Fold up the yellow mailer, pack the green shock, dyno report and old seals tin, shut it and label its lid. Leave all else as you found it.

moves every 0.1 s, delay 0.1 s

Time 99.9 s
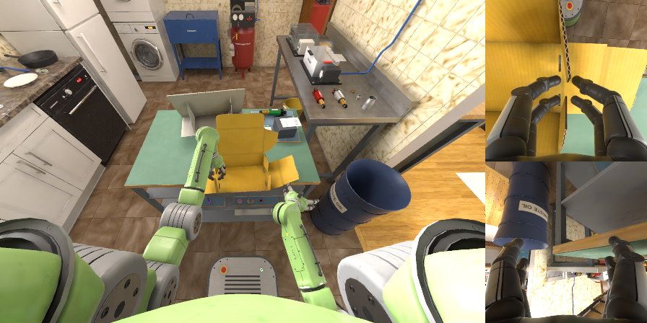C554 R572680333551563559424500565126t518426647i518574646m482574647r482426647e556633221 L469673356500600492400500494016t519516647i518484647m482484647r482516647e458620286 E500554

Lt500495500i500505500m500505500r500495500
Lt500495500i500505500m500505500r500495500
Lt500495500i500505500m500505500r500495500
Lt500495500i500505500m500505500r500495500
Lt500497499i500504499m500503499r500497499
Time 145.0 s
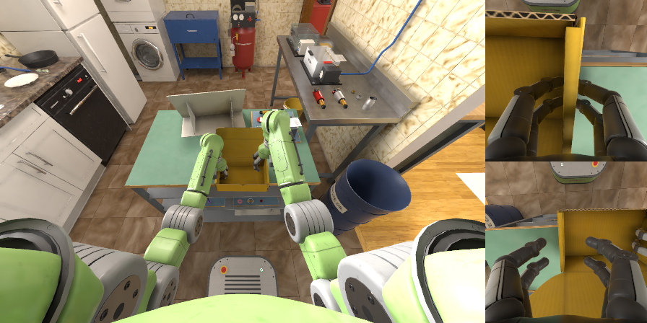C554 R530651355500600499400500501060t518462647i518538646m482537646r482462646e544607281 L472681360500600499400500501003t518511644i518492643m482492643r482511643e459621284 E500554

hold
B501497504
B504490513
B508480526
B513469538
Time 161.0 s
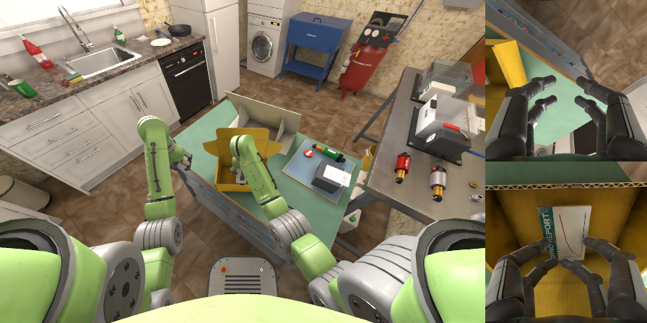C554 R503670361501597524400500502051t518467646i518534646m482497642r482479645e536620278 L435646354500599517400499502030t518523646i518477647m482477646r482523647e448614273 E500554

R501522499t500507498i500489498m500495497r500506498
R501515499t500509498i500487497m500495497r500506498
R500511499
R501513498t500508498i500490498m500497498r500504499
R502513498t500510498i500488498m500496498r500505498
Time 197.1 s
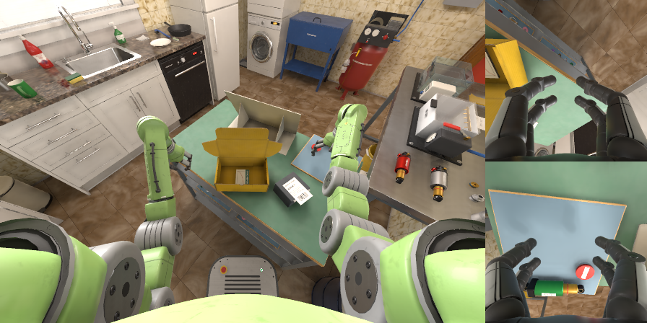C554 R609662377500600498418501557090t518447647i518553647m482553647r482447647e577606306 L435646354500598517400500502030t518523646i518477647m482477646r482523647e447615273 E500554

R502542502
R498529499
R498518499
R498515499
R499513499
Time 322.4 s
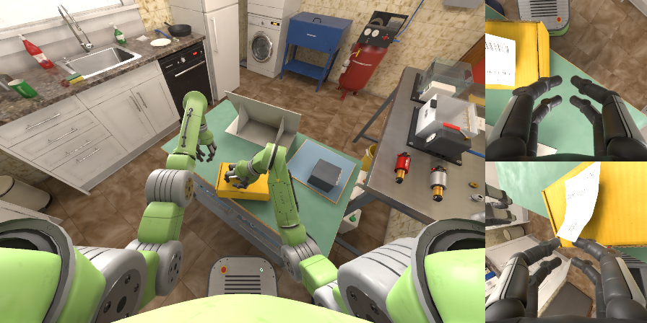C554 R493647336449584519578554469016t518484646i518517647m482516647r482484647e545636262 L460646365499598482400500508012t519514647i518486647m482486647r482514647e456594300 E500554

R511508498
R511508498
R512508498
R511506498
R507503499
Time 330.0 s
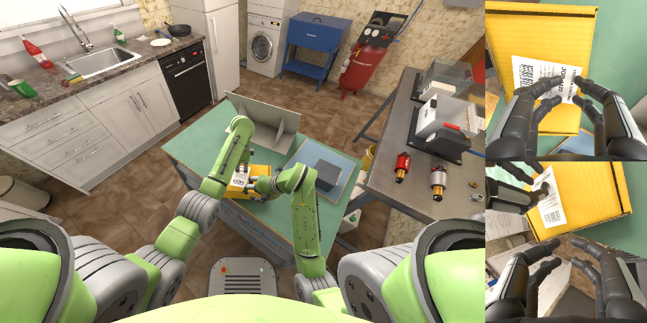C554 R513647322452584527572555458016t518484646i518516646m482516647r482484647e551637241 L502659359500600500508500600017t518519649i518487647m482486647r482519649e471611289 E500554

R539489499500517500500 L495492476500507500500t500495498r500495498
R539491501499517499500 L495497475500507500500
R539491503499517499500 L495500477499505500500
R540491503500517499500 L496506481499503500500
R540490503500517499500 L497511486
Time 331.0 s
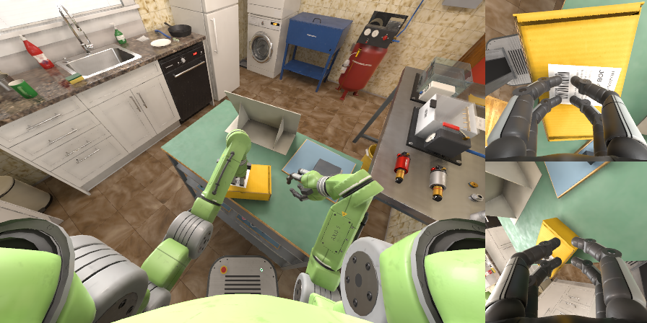C554 R553637324473583548538555426016t518484646i518516646m482516647r482484647e548635240 L499662344500600500519500598012t518514647i518486647m482485647r482514647e466617276 E500554

hold
hold
Lt500502501m500500501r500502501
hold
hold
Lt500503502i500500501
Lr500502501
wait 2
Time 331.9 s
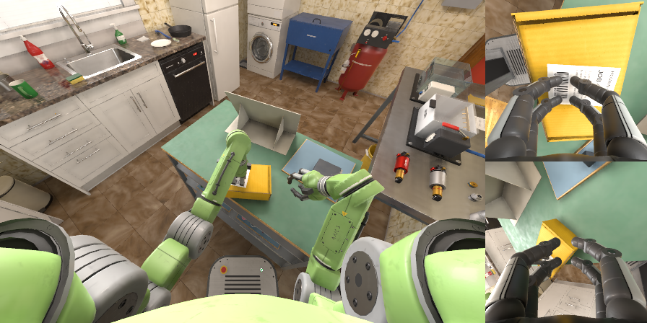C554 R553637325474584548538555425016t518484646i518516646m482516647r482484647e548635240 L499662345501600501519498598011t519513646i518486646m482486647r482513646e466617277 E500554

R501499500t500494500i500506500m500506500r500494500 L499497499r500502501
R502499500t500488500i500512500m500512500r500488500 L498486499t500506501i500496500m500497500r500505501
R502498500t500484500i500516500m500516500r500484500 L495477500499498500500t500511500i500491500m500492500r500509500
R502497499t500484500i500517500m500517500r500483500 L490475499500496500500t500512500i500487500m500487500r500513500
R502497498 L479478499500492500500t500514500i500484500m500483500r500515500
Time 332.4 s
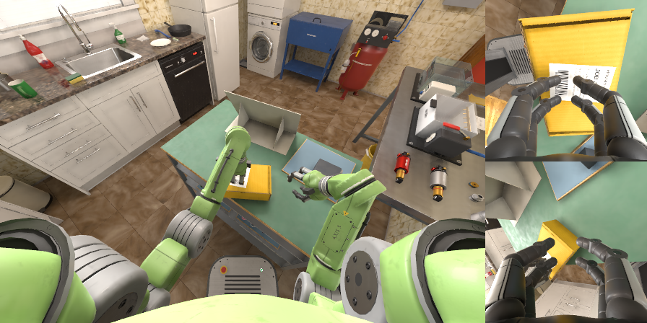C554 R554637324474584548538555425038t518473646i518526646m482526647r482474647e548634240 L498657344500600500518500598021t519520647i518483647m482483647r482518647e466614276 E500554

R502497498 L469481500500489500500t500515500i500482500m500482500r500517500
R502497499 L464483501499487500500t500514499i500483499m500483499r500516499
R503498499 L464483502499486500500
R503498499 L464483502500486500500i500494500m500494500
R503498499 L464483502500486501500t500502500r500502500
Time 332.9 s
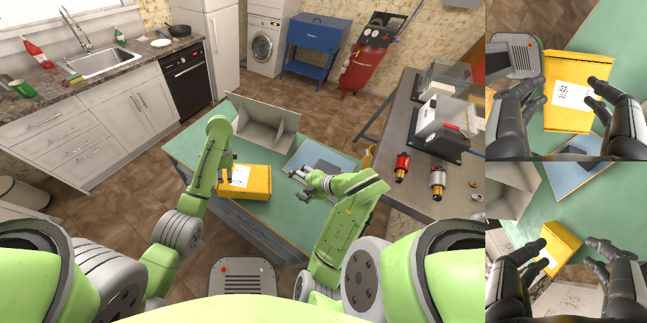C554 R556636324474584548537555425059t518463646i518538646m482537647r482463647e549634241 L483647345501600500498500600066t519541647i518459646m482459647r482541647e461607275 E500554

R503497499 L464483501500486501500m500499500e490492500
R502498498 L467485500500488501500e491494502
R501499498 L479490500500492500500
hold
hold
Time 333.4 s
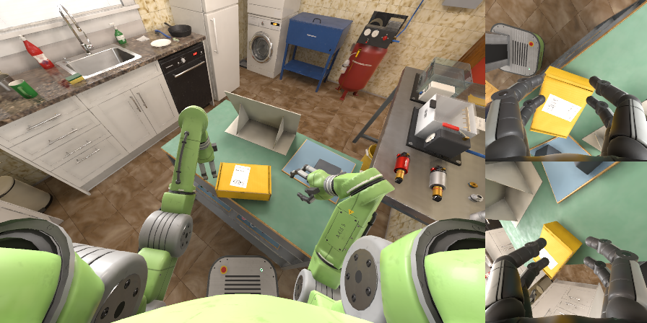C554 R557635324474584548538555425059t518463646i518538646m482537647r482463647e549633241 L467639346501600501476500597070t519543647i518457647m482457647r482543646e456604274 E500554

hold
hold
hold
R500499498
hold
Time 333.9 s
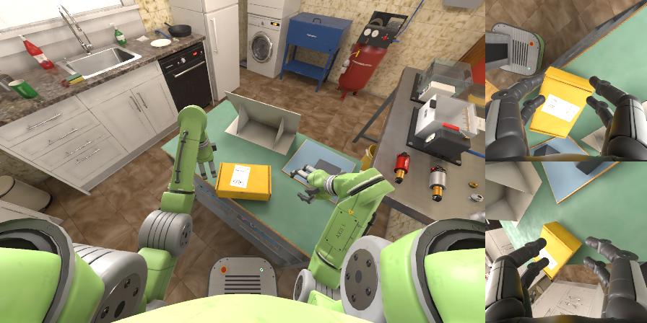C554 R557635324474584548538555425059t518463646i518538646m482537647r482463647e549633241 L467639346500600500476500597070t519543647i518457647m482457647r482543646e456603275 E500554

R500499498
hold
hold
hold
hold
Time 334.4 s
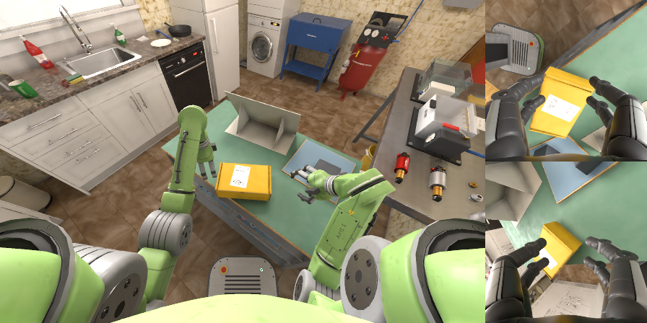C554 R557635324474584548538555425059t518463646i518538646m482537647r482463647e549633241 L467639346500600500476500597070t519543647i518457647m482457647r482543646e456603275 E500554

hold
hold
hold
hold
hold
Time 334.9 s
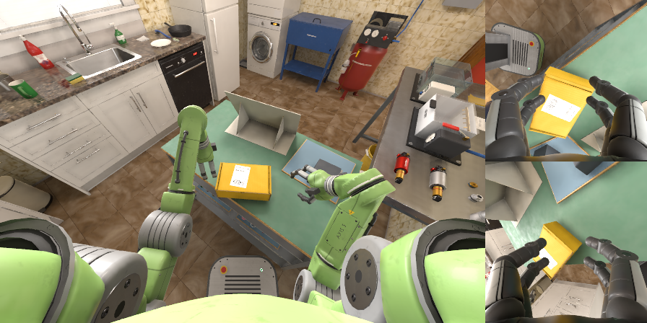C554 R557635324474584548538555425059t518463646i518538646m482537647r482463647e549633241 L467639346500600500476500597070t519543647i518457647m482457647r482543646e456603275 E500554

done
